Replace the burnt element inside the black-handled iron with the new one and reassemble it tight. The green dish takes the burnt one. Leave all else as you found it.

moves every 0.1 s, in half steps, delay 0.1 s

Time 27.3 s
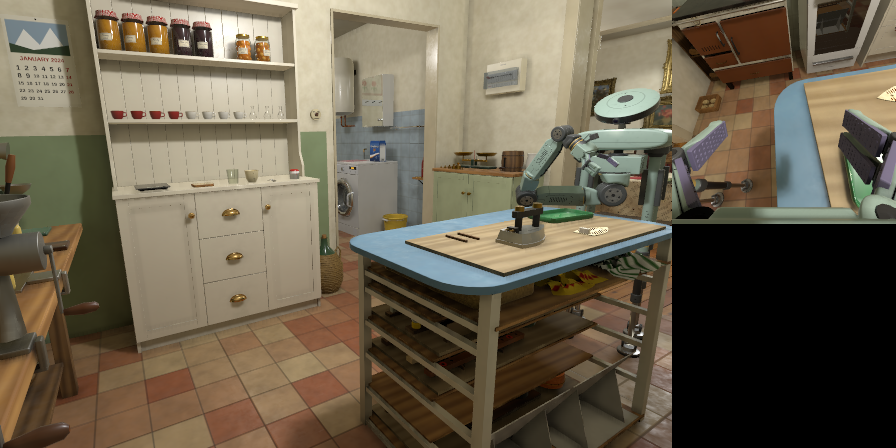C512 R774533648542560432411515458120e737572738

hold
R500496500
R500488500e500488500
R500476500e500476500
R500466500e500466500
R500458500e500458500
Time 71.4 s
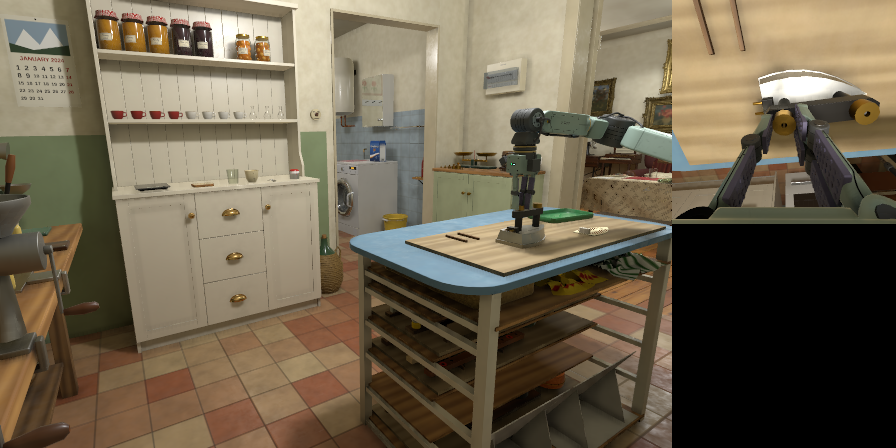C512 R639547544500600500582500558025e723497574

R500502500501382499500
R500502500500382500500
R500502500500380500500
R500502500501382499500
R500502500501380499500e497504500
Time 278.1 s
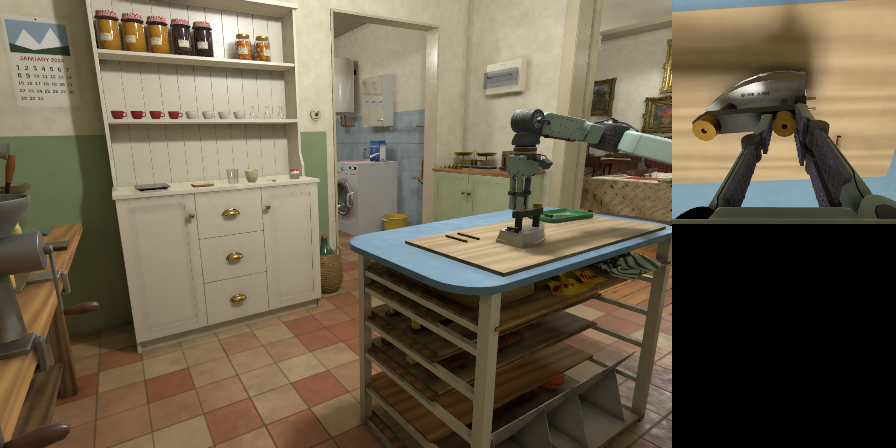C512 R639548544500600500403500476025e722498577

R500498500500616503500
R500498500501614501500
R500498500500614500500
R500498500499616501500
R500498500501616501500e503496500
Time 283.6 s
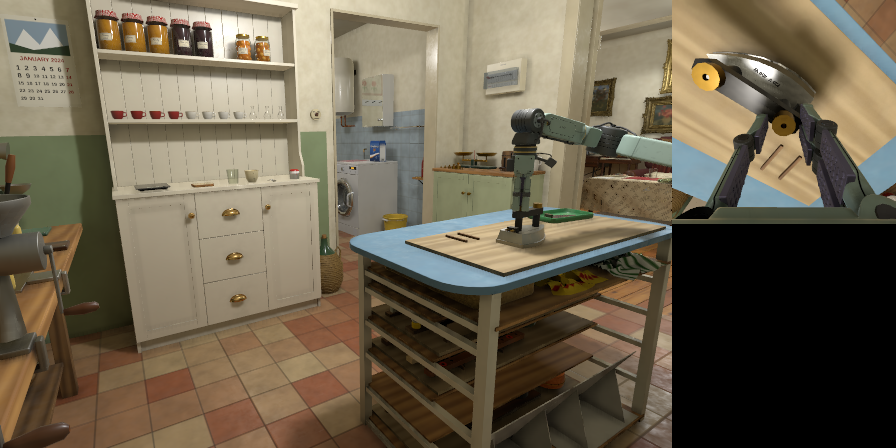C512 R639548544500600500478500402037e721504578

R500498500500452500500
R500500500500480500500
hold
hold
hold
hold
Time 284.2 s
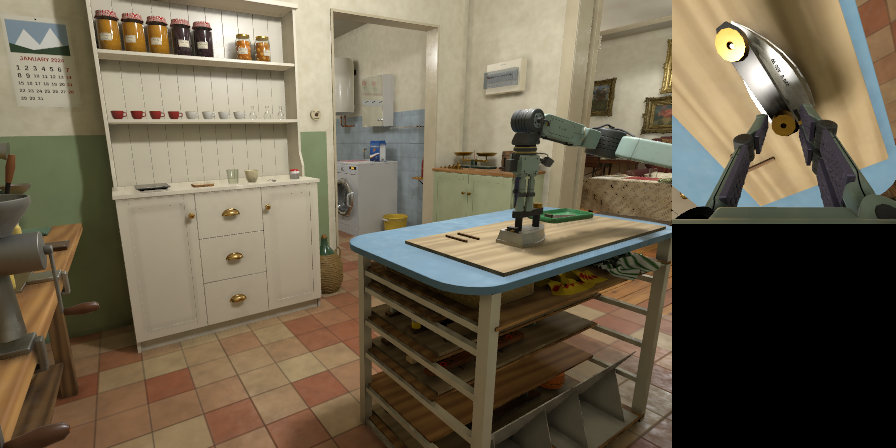C512 R639548544500600500500500400037e720505578

hold
hold
R501502501
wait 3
R499500499500510500481
R497500500500526500500
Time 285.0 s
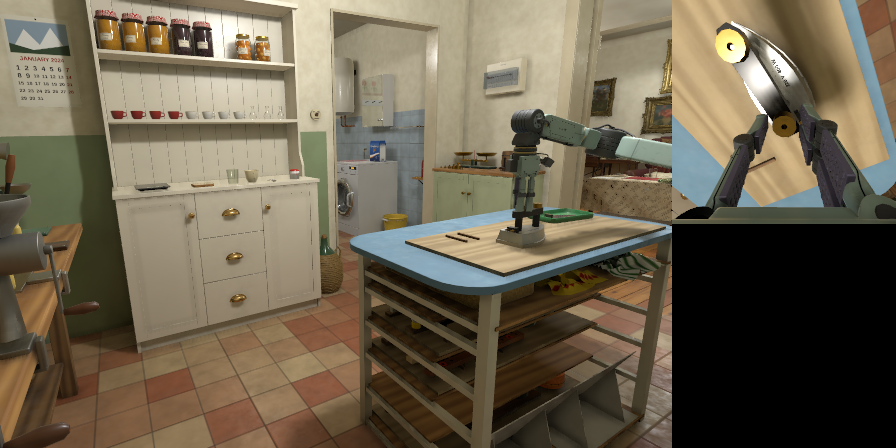C512 R639548545500600500496500400037e721505578

R499500501500560500500
R500500500499596501500
R500498500499612501500
R500498500500616500500
R500500500500618500500
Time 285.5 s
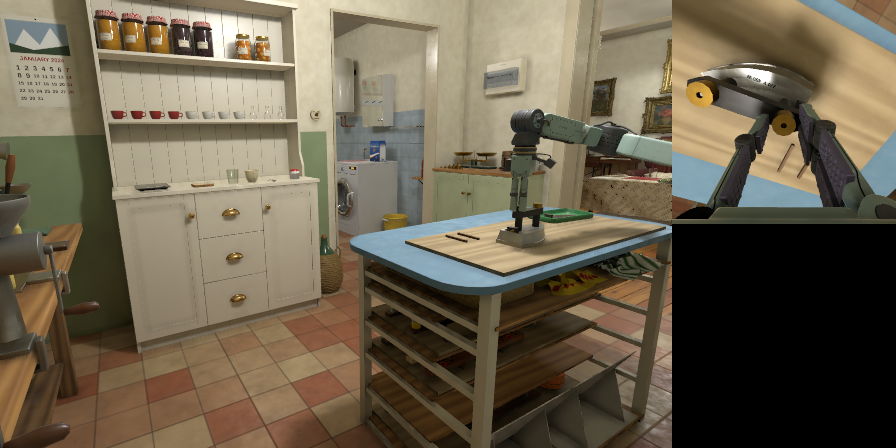C512 R639548545500600500423500436028e721501577

R500500500499616501500
R500500500499614501500
R499500499500614500500
R499500499500614500491
R499500499501616501500
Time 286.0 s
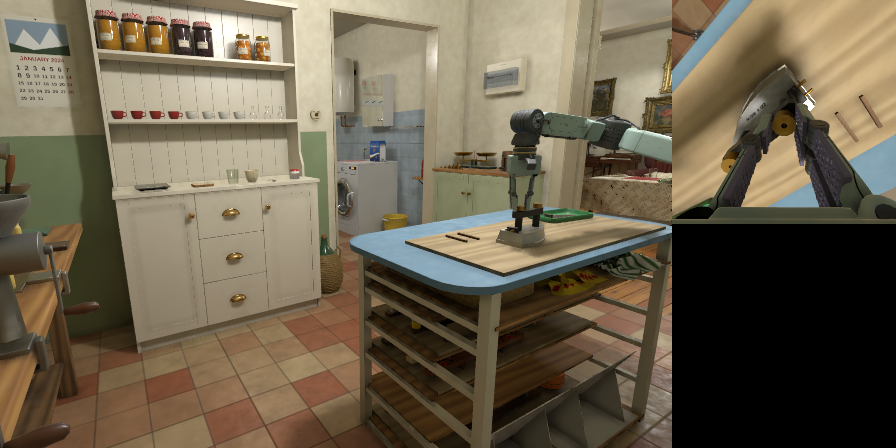C512 R639548545500600500408500539025e723496576

R499500499501618501500
R500500500499614501500
R499500501500612503500e503494500
R497500500501614501500e500500500
R497500500501616501500e500500500
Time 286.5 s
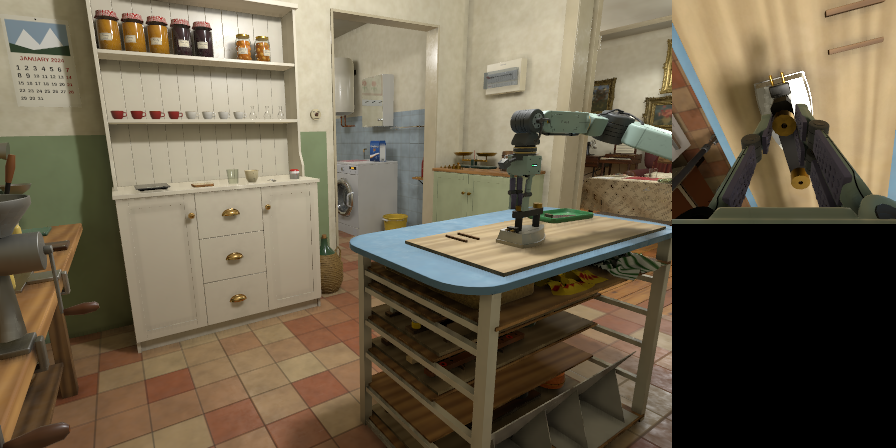C512 R639548544500600500493500600025e723492575

R499500501501614501500e499504501
R499500501501616501500
R499500501501616501500e501498499
R499500501501616501500e499506501
R499500501500614500500
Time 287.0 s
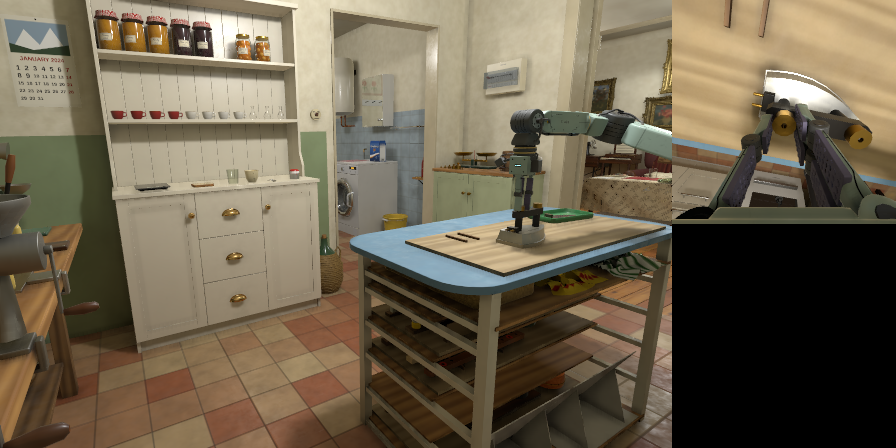C512 R639548544500600500585500552025e723493575

R499500501500616500500e501502501
R500498500501614501500e501504501
R500498500501614501500
R500498500501612501500
R500500500500580503500
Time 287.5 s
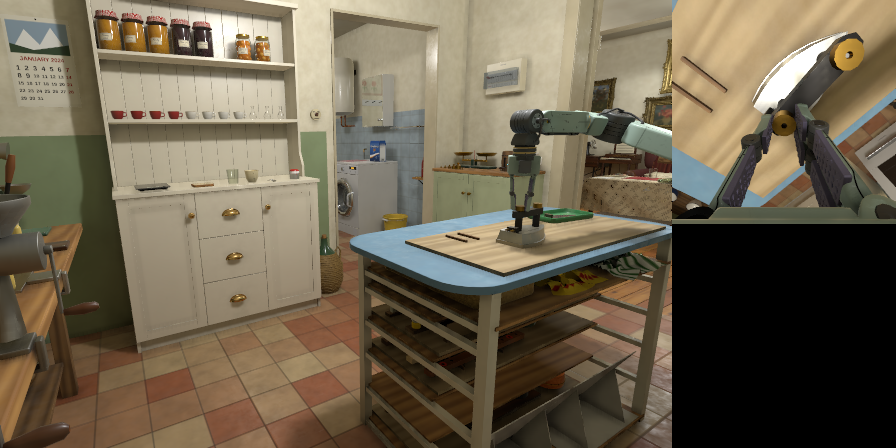C512 R639548544500600500586500450025e723490574

R500500500499548501500
R500500500500520500500
R500500500500506500500
hold
hold
R500500500500490500512
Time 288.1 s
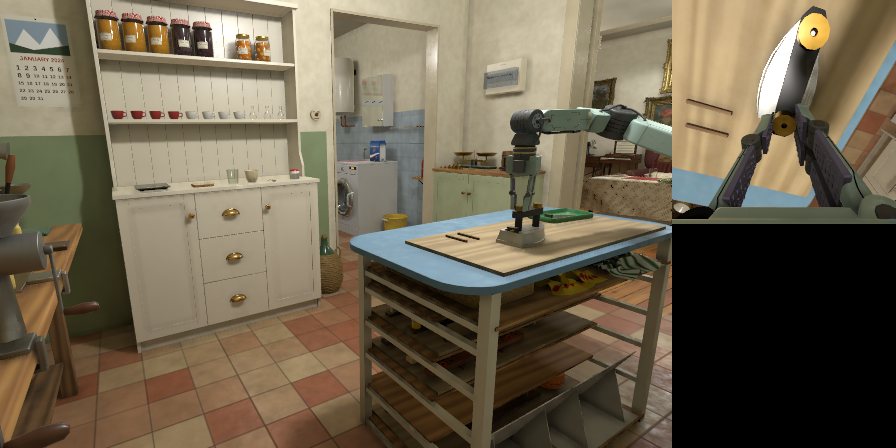C512 R639548544500600500573500432025e724489574

R500498500500474500500
R500498500500438500500
R500500500500404500500
R500500500501388499500
R500500500501386499500
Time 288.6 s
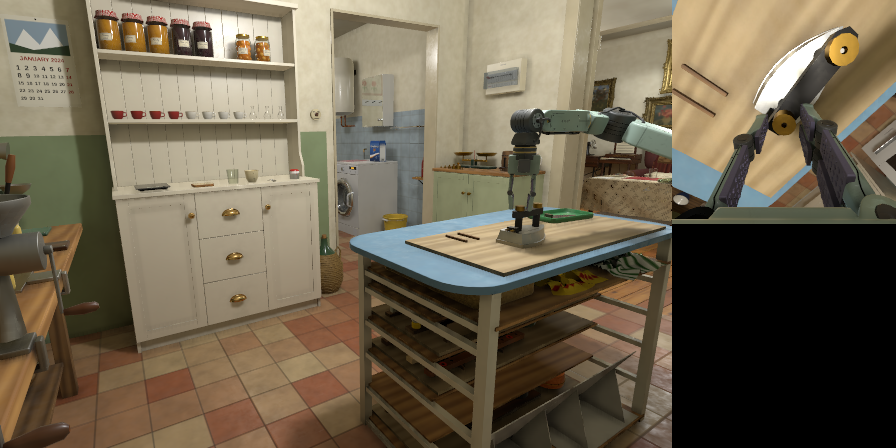C512 R639548544500600500598500481037e723493575

R500500500500386500500
R500502500500386500500
R500500500500386500500
R500500500500384500500
R500500500501384499500
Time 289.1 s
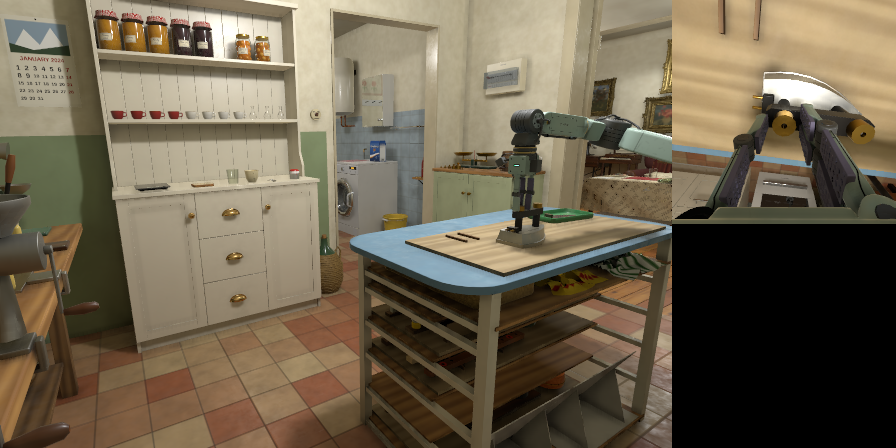C512 R639548545500600500563500578037e722499577

R500500500500386500500
R500500500500386500500e493526505
R500500500500386500500
R500502500501384499500
R500500500501386499500
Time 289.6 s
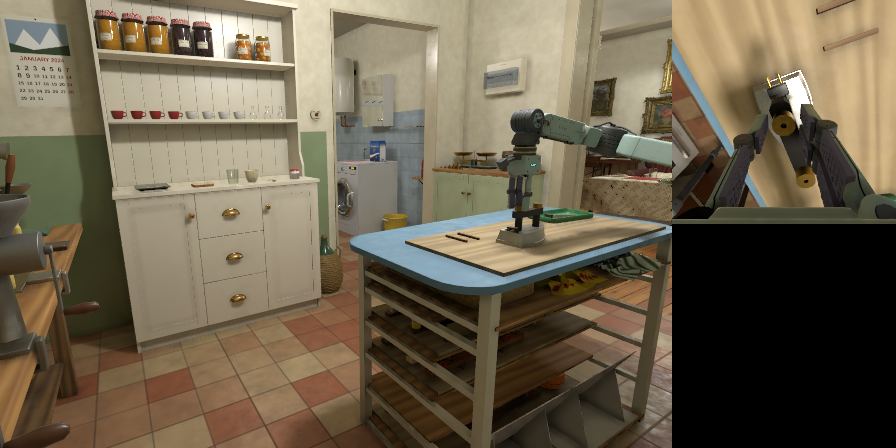C512 R639548545500600500460500592037e721504578

R500500500500384500500e506488500
R500500500500384500500
R500498500500388500500
R499500499501384499500
R500502500501386499500e501490499
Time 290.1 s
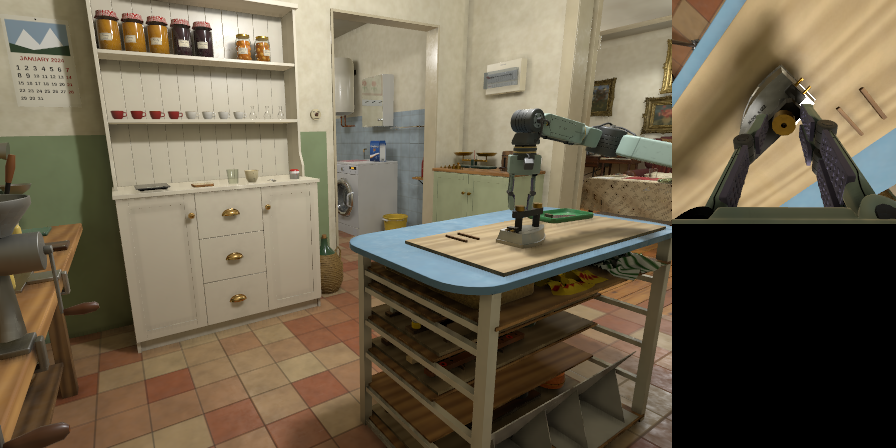C512 R639548544500600500400500507037e720505578

R501500501500386500500
R501498501500384500500
R500502500500384500500
R499502499501384499500e497498497
R500500500501390499500e501480496
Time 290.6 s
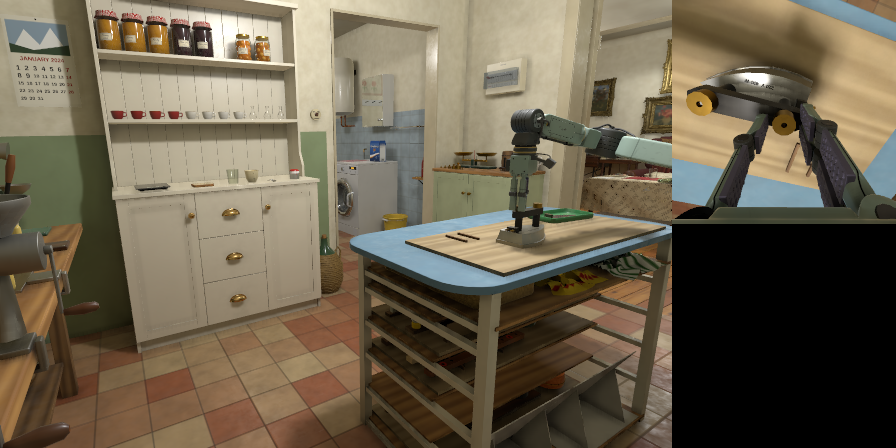C512 R639548545500600500448500415037e721505578

R500498500500418500500
R500498500500452500500
R500502500500480500500
hold
R500500500500500500500
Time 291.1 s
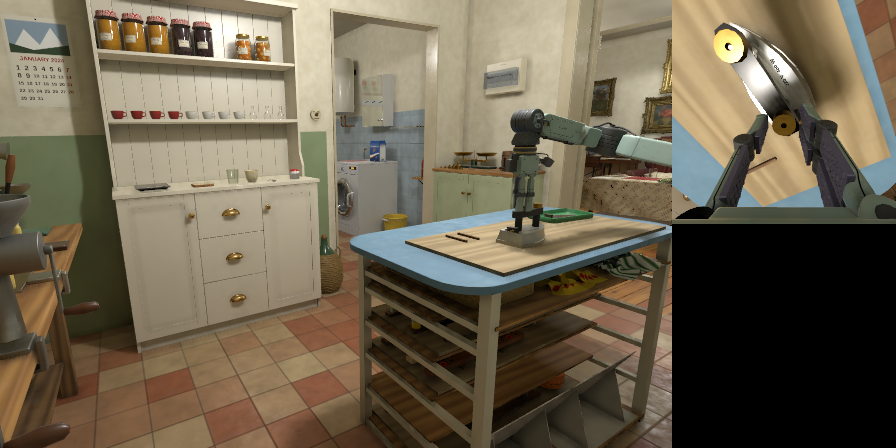C512 R639548545500600500498500400037e721503578

hold
R500500500500502500481
R500500500500510500500
R500500500500524500500
R500500500500562500500
R500500500500598500500
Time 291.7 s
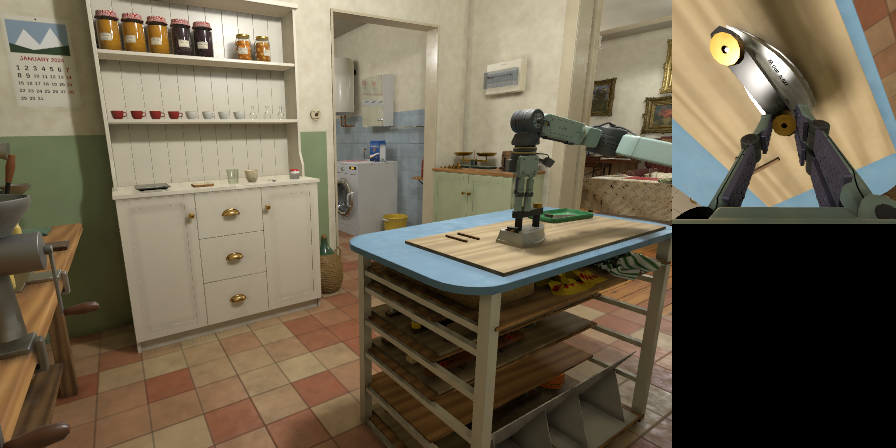C512 R639548545500600500490500401025e721503578

R500500500500614500500
R500500500499614501491
R500500500499614501500
R499500499500618500500
R499498499501616501500
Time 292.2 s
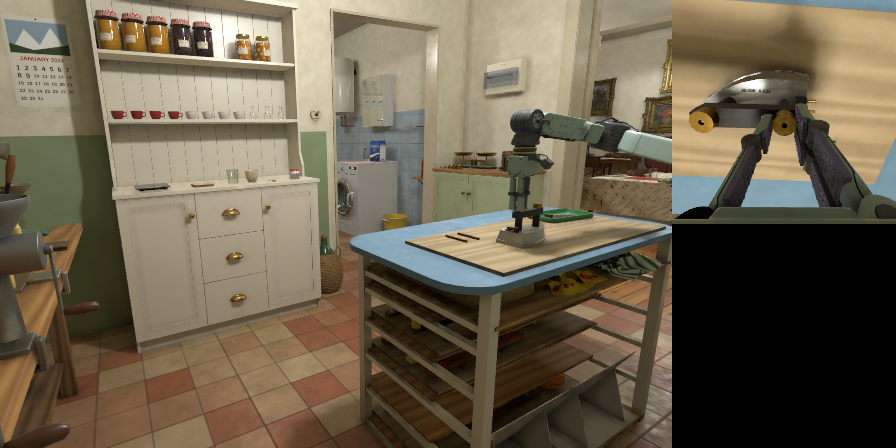C512 R639548545500600500406500467025e722498577

R499498499501614501500
R500498500500618503500e507470493
R500498500500616503500
R499498499500616503500e503498500
R499498499500614503500
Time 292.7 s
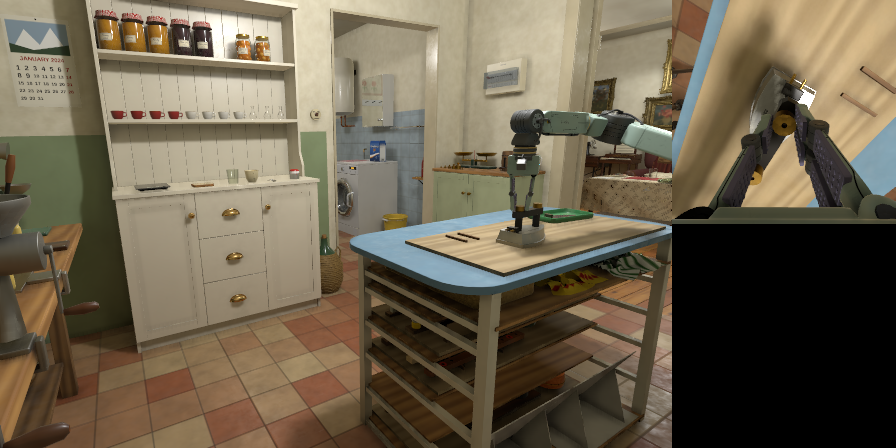C512 R639548545500600500427500568025e723493575

R499498499500616503500e500498500
R499498501500618503500e500502503
R499498501500616500500
R499498501500616500500e500504500
R500498500501616501500e500508503
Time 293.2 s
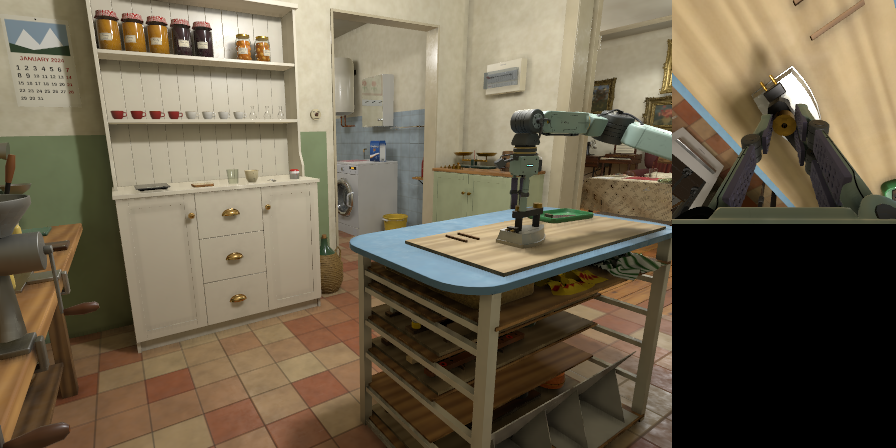C512 R639548544500600500527500596025e723493575

R500498500501616501500
R500498500500614503500e500498500
R500498500499614501500
R500498500499614501500e500500500
R500498500500618500500e499506501
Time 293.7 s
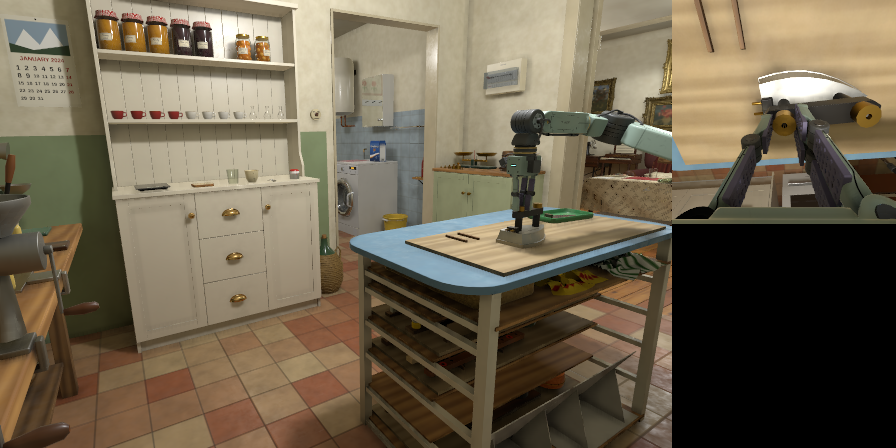C512 R639548544500600500595500532025e723492575

R500498500500614500500
R500498500500610500500
R500498500500582500500
R500498500501546501500
R500500500501522501500
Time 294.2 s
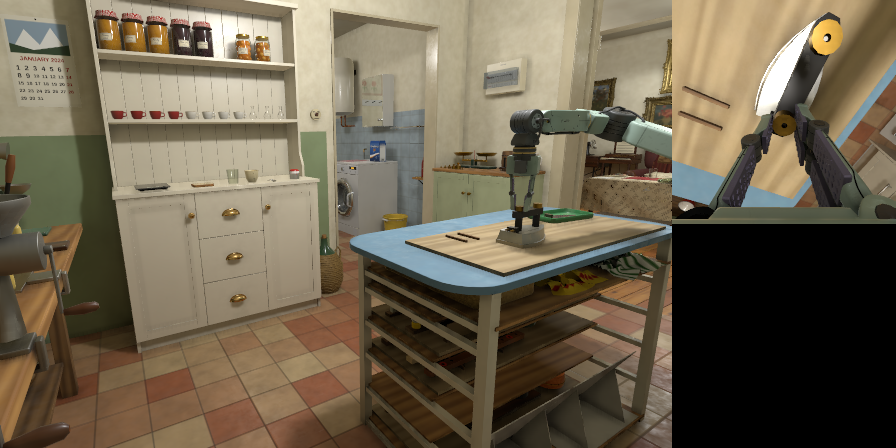C512 R639548544500600500579500438025e724490574

hold
hold
R500500500500490500512
R500500500500474500500
R500500500500440500500e499522510
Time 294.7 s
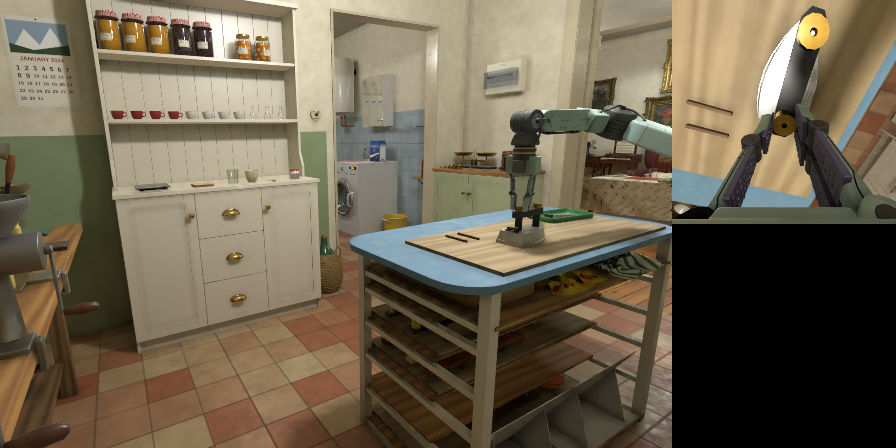C512 R639548544500600500576500435027e724489574

R501500501500406500500
R500500500500394500500
R500500500500392500500
R500500500500390500500
R500500500501390499500
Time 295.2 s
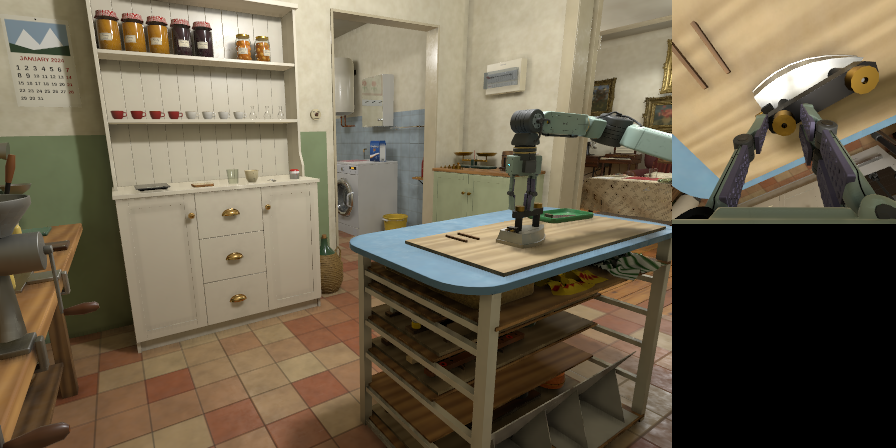C512 R639548545500600500598500519037e723496576

R500500500500390500500
R500500500500390500500
R500500500500388500500
R499500499500388500500
R501500499501388499500
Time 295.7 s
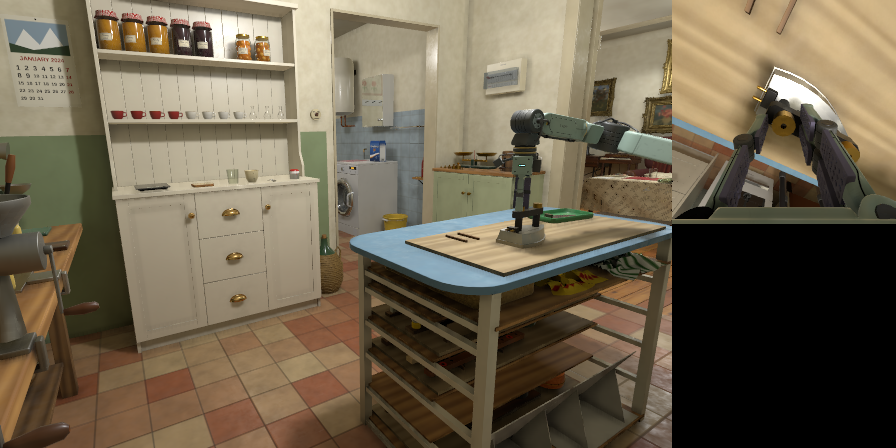C512 R639548545500600500532500595037e722501577

R500500500501388499500
R500500500500390500500
R500502500500388500500
R500500500500390500500e503494500
R500500500500390500500
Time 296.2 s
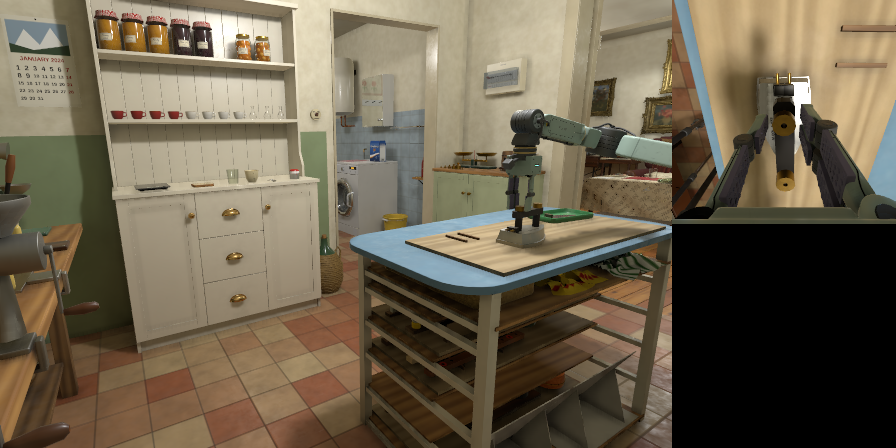C512 R639548544500600500433500574037e721504578

R500498500500390500500
R500500500501388499500
R500500500501392499500e501492499
R500500500500388500500e506486500
R500500500500390500500
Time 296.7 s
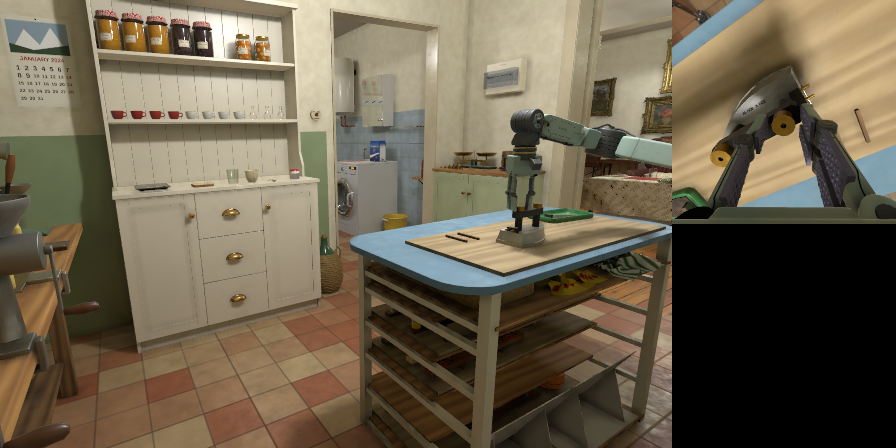C512 R639548544500600500402500480037e721503578

R500502500501388499500
R500500500501390499500
R500498500500394500500e506486500
R500500500500422500500
R500500500500454500500
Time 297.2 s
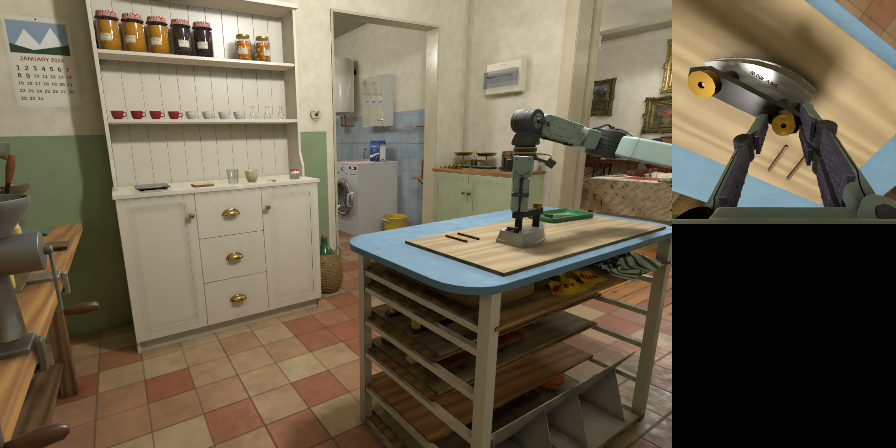C512 R639548545500600500465500406037e721503578

R500502500500480500500
R500500500500494500500
hold
hold
R499500501500510500476
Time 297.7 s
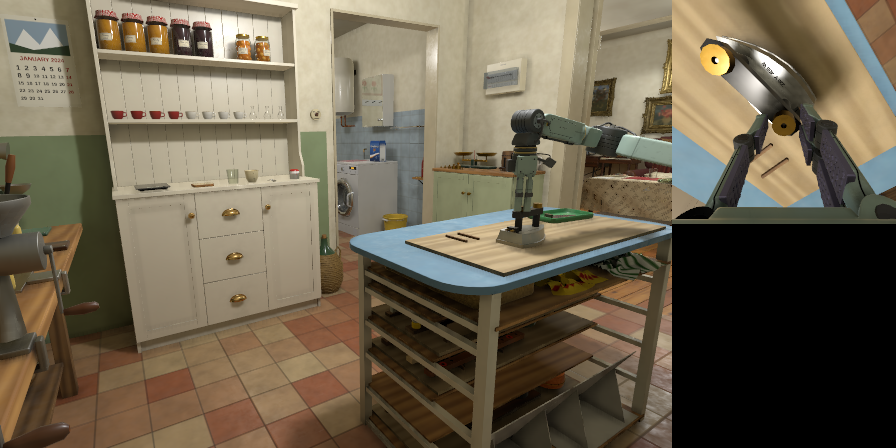C512 R639548544500600500479500402037e721503578

R499500501500526500500
R500500500500560500500
R500500500500594500500
R500500500500608500500
R500500500500608500500
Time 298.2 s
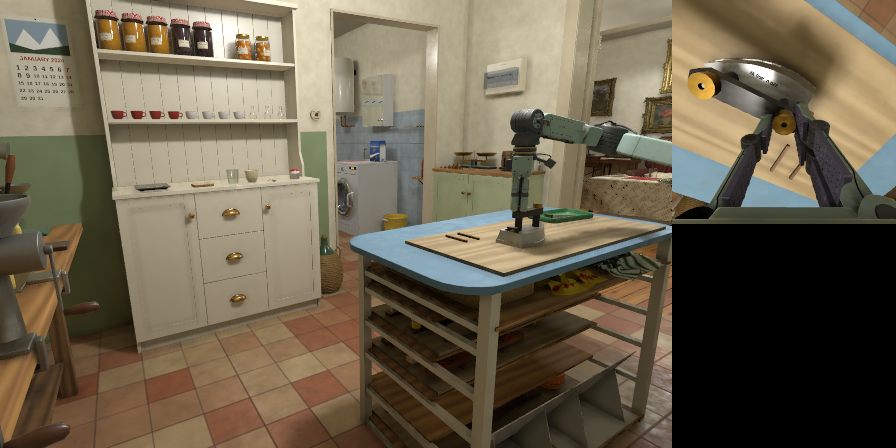C512 R639548545500600500431500428025e721501577

R500500500499610501500
R500500500499612501500
R500500500500612503500
R499500499501610501500e507472493
R499500499500612500500
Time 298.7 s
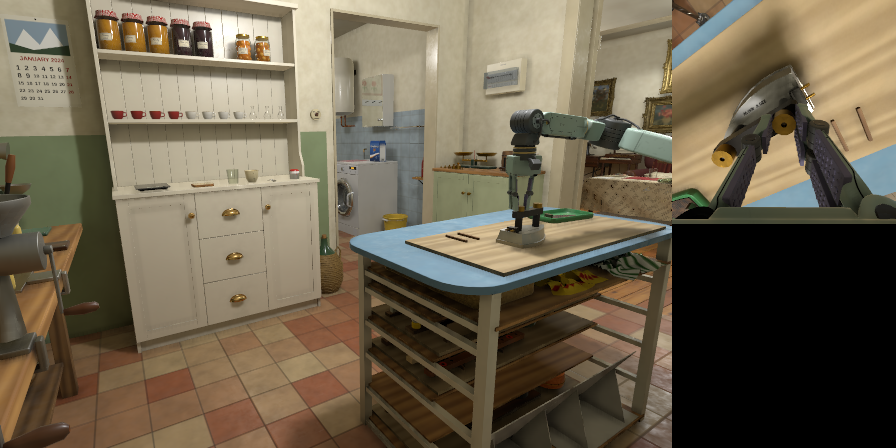C512 R639548545500600500403500523025e723495576

R499500499499610501500
R499500499500610503500e501500501
R499500499500612503500
R497500500500612503500e501494499
R497500500501610501500e499506501
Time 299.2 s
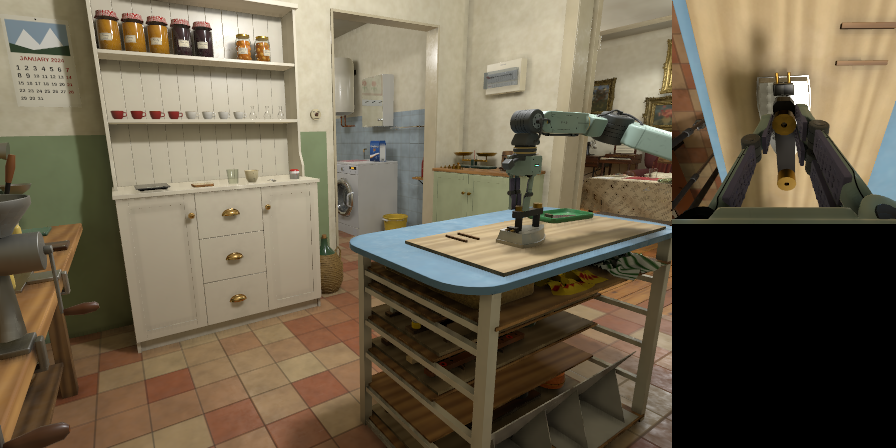C512 R639548545500600500472500596025e723492575

R497500500501610501500
R497500500500610503500e500492497
R499500501500610503500e500504503
R499500501501612501500
R499500501500612500500e500502500
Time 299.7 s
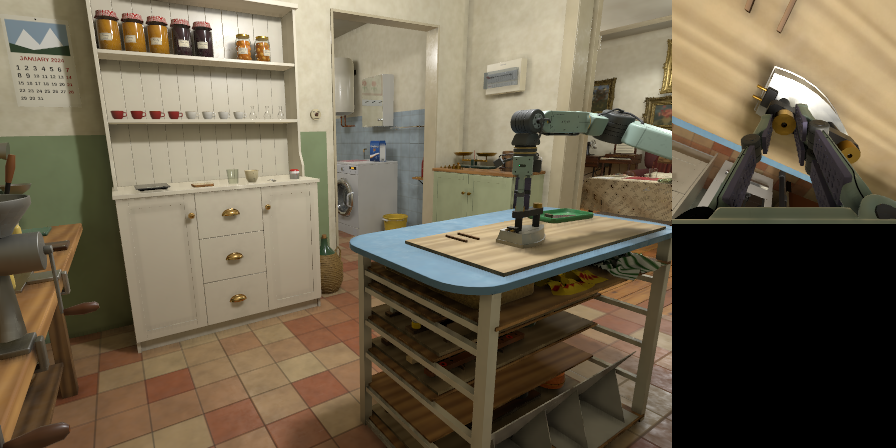C512 R639548544500600500569500573025e723492575

R499500501500604500500e497512503
R499500501500578500500
R499500501501548501500
R499500501501532501500
R499500501500526500500
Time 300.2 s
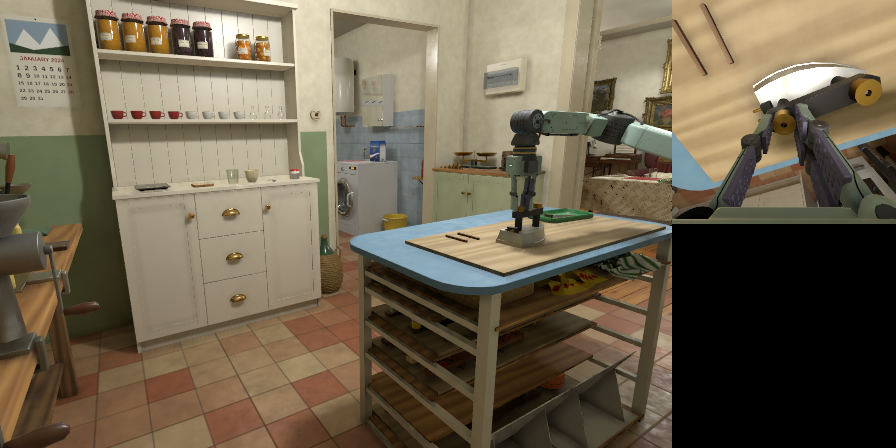C512 R639548544500600500600500508025e723492575

R500500503499516501500
hold
hold
R499500501501510501500
R499500501501526501500e500502500
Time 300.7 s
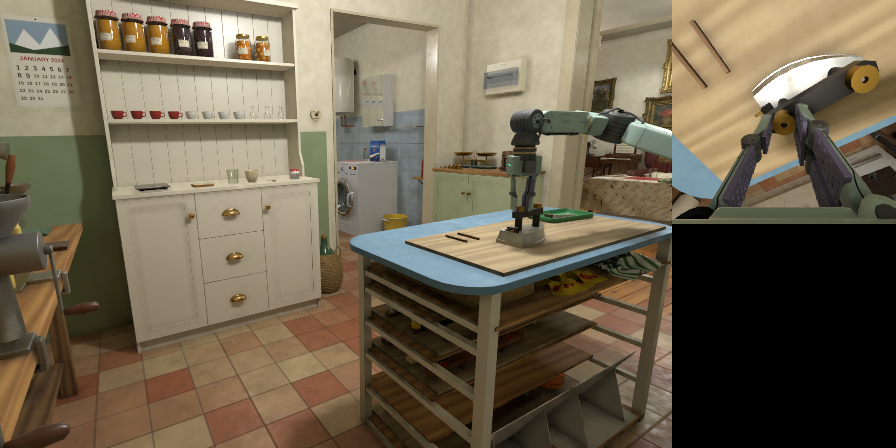C512 R639548544500600500600500498025e723491575

R499500501501560501500e499514504
R500500503500586500500
R500500503500574500500
R500500503500548500500
R500500500501534501500
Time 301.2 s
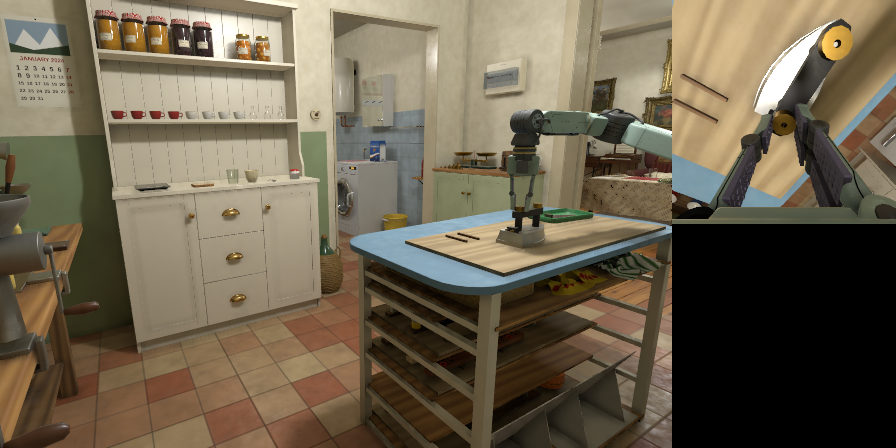C512 R639548545500600500583500445025e723491575

R500500500501528501500
R500500500500516500500
hold
hold
R500498500500502500500e499510504
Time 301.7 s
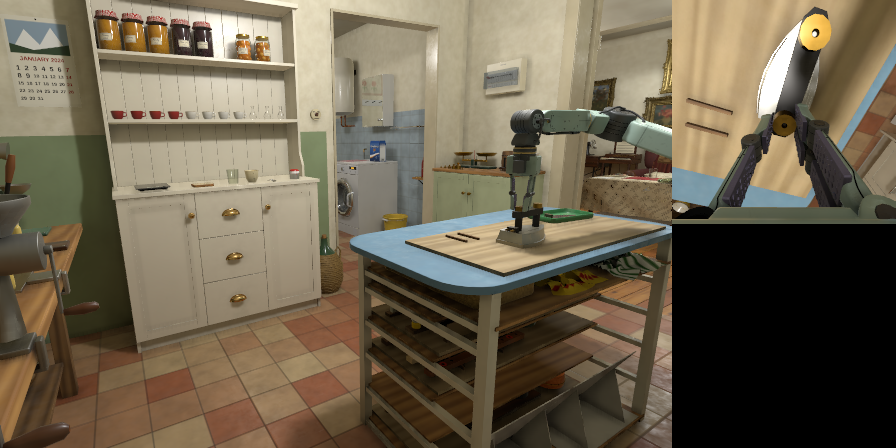C512 R639548545500600500574500433025e724490574

Re495530512
Re489548515
Re489560515
Re485564511
Re483562507
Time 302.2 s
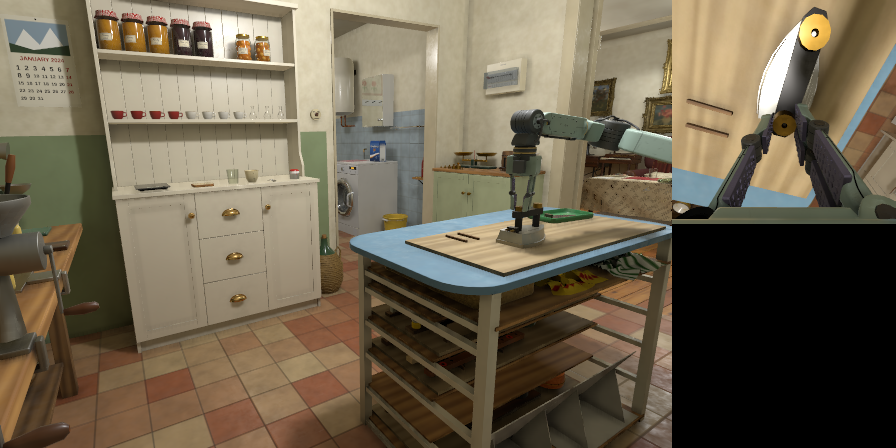C512 R639548545500600501574501432025e721503577

R500498500499500501535e488556505
Re490540502
hold
hold
hold
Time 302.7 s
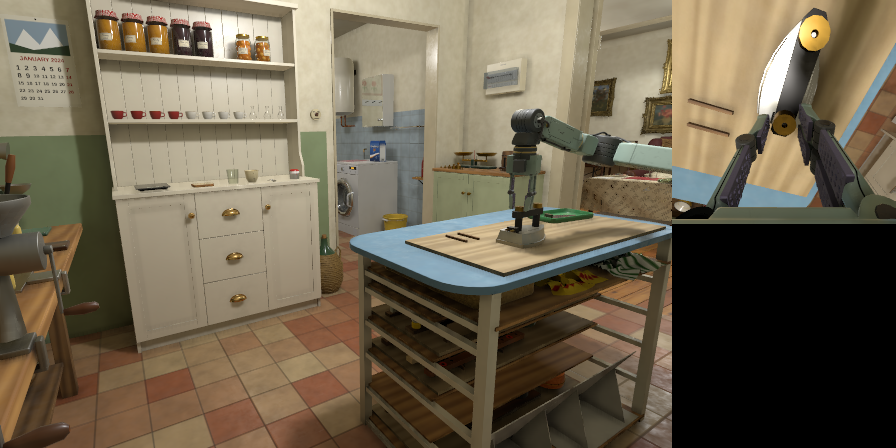C512 R639548545499600500573501432042e719511578

hold
hold
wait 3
R500498500
R500484500
R500466500
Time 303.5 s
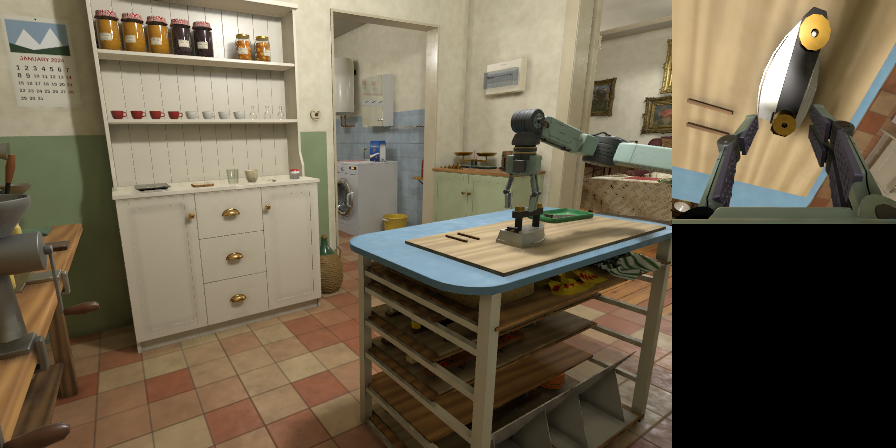C512 R639548545499600500573501432060e719511578

R507444498502500504500
R517428499505500512500
R531434498508500524500
R545450498513500533500e571486537
R552462499515502540500e583500542
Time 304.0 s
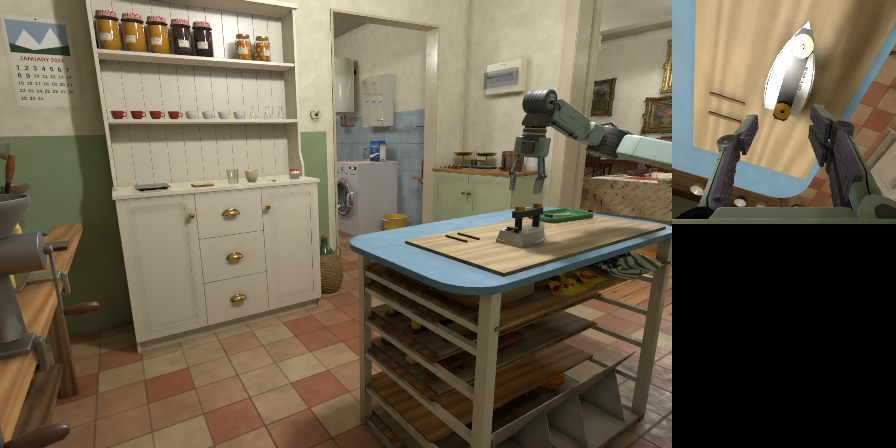C512 R644532544486599505572514432060e729503582

R555464498516500542500e583510539
R548470495513498536500e531568525
R537476495510498528500e472630507
R531482501510500525500
R536480502510502528500
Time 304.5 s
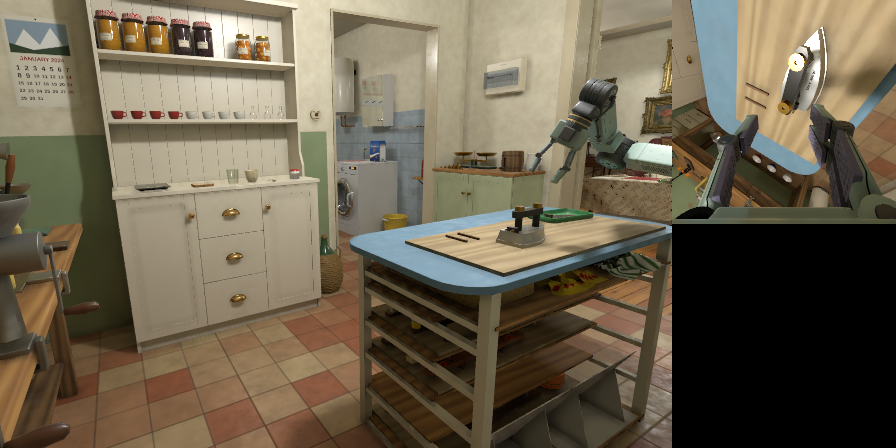C512 R656524543455588517563544437060e736518588

R548468500513500536500
R547470499513500533500e497578497
R534478498511500526500e488564492
R518490498508500515500e498526496
R508496500
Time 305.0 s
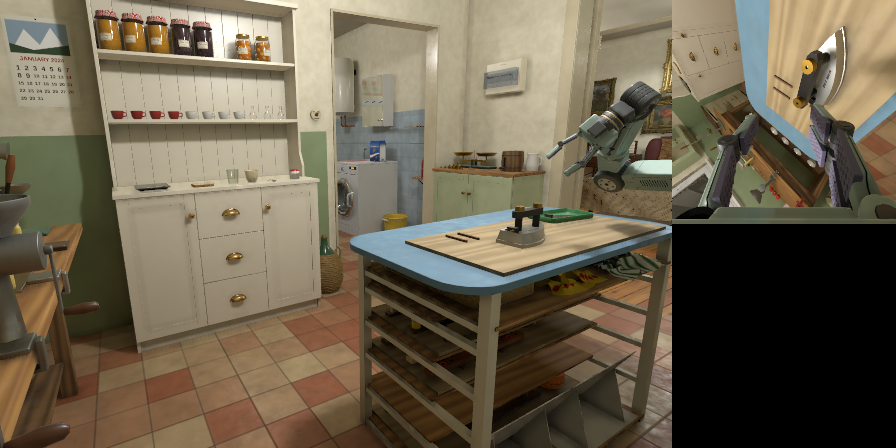C512 R666517543432569526546568443060e739533589

R501500501500500500500
hold
hold
hold
hold
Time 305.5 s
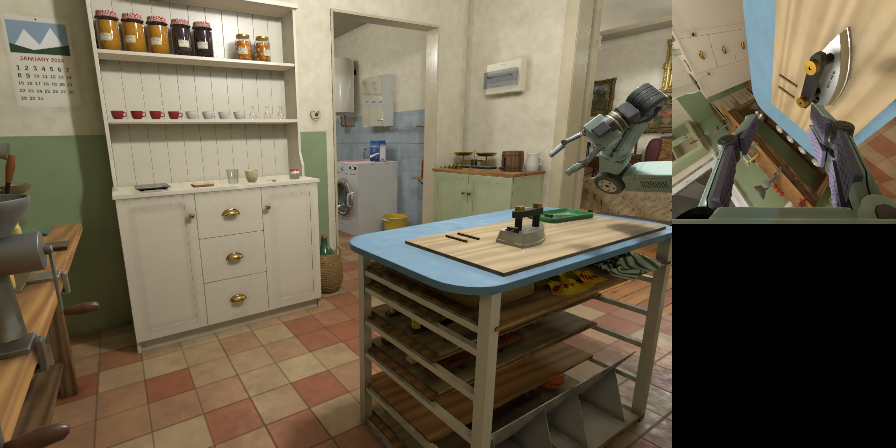C512 R668516543430567527545569444060e740534589

hold
hold
hold
hold
hold
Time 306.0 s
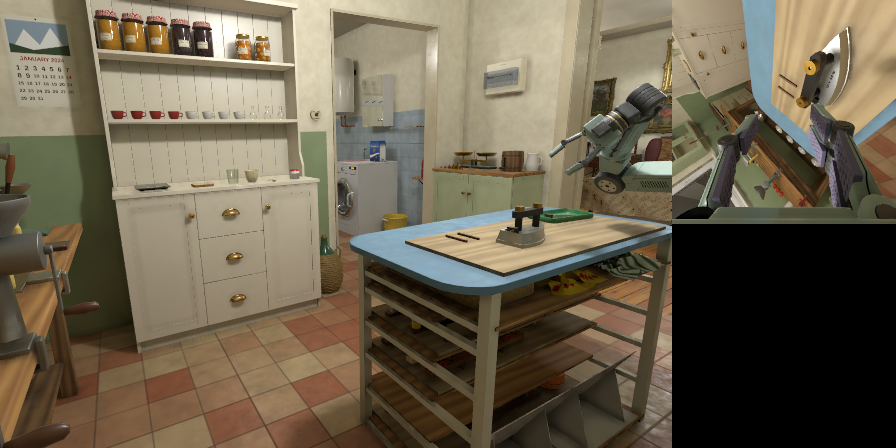C512 R668516543430567527545569444060e740534589

done
